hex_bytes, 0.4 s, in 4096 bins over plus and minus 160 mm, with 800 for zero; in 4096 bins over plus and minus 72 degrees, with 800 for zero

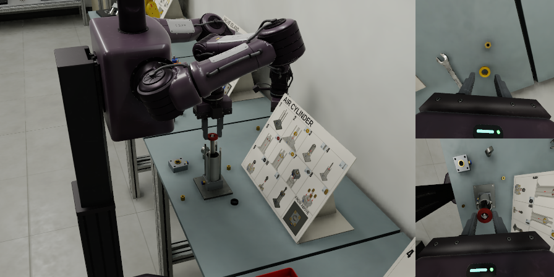R 14 760 1281, 0 100 0, 95 0 32, 35. L 271 924 1646, 0 100 0, 20 0 98, 44. Base. Camera 966, 0 52 86, 100 0 0

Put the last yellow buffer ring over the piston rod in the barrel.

7F97FB87B800800800FFF80080080080080080098B800800800
